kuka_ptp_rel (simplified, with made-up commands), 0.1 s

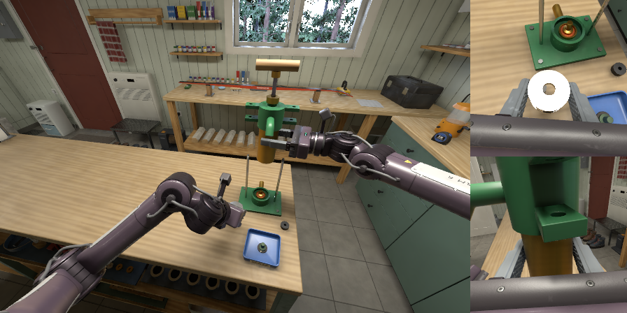R joints 92 46 -100 87 6 37 90, 628 -6 307, 22 98 -5, 98 -22 0, 58. L joints 34 33 -36 123 -83 -59 116, 500 74 100, 64 -23 -73, -33 -94 0, 50. Torso joints 744. Base. Camera 145 14 589, 79 13 -60, 16 -99 0

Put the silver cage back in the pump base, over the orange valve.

R: PTP_REL {A1 -0.08, A2 0.07, A3 -0.06, A4 0.12, A5 0.07, A6 -0.06, A7 -0.10}
R: GRIP(47.7)
L: PTP_REL {A1 5.52, A2 -3.19, A3 -4.93, A4 -5.21, A5 -0.25, A6 -0.10, A7 3.61}
L: GRIP(40.0)
SET_torso({t1 1.2})
